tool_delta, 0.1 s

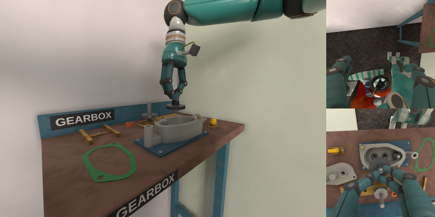R 35 25 402, -1 100 -9, -73 -7 -68, 0, tips 0 -9 145, 12 12 148, -12 0 143. L -425 -196 -54, 0 100 0, 82 0 57, 126, tips 0 75 145, 12 -74 147, -12 -74 147. Base. Head -34 10. Camera 148, 0 17 99, 100 0 0

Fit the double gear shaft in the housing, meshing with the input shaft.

R517519516499499499500t500511495i500485494m500498499 L500500500 B500500500
